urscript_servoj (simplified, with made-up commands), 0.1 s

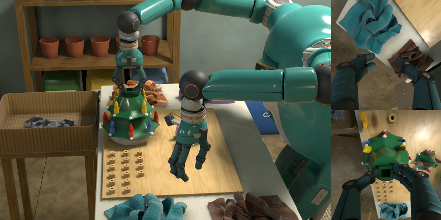R joints 115 36 -88 63 104 -84 -130, 597 -62 946, 0 1 -100, -100 2 0, 24, tips 0 -21 145, 12 20 146, -12 20 146. L joints 102 99 -86 97 -76 83 -119, 461 456 965, 1 0 -100, -75 -66 -1, 46, tips 0 32 145, 12 -32 146, -12 -31 146. Torso joints 438. Base. Camera 631 1543 1714, -9 -88 -47, -100 9 1
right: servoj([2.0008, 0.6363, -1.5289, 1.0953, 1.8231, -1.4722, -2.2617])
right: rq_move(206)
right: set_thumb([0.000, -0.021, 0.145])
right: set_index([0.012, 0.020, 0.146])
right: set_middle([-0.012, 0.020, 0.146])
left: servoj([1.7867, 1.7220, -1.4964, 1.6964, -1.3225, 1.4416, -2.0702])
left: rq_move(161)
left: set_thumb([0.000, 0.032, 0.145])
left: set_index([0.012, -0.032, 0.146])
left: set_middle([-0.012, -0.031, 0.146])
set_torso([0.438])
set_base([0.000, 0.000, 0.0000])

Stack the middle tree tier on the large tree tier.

right: servoj([2.0014, 0.6369, -1.5286, 1.0961, 1.8227, -1.4729, -2.2610])
right: rq_move(204)
right: set_thumb([0.000, -0.023, 0.145])
right: set_index([0.012, 0.022, 0.146])
right: set_middle([-0.012, 0.022, 0.146])
left: servoj([1.7880, 1.7222, -1.4956, 1.6961, -1.3223, 1.4428, -2.0703])
